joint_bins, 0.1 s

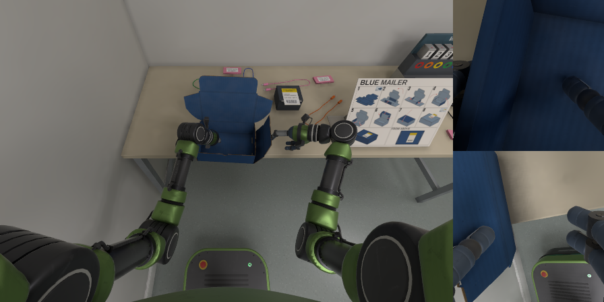R joints 21 9 105 70 -98 98, 562 -221 909, 33 39 -86, -14 -88 -45, 64, tips 0 -39 147, 12 42 149, -12 42 149. L joints -13 10 98 20 -76 96, 620 101 828, 46 23 -85, 10 -97 -21, 59, tips 0 39 145, 12 -38 146, -12 -37 147. Torso joints 585. Base. Head 0 58. Camera 99 -1 1577, 53 0 -85, 0 -100 0

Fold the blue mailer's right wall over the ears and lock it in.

122 129 126 127 132 123 185 128 125 127 128 129 128 128 129 128 128 128 128 128 128 128 137 128 128 128 128 128 128 128 128 128 128 128 128 128 128 128
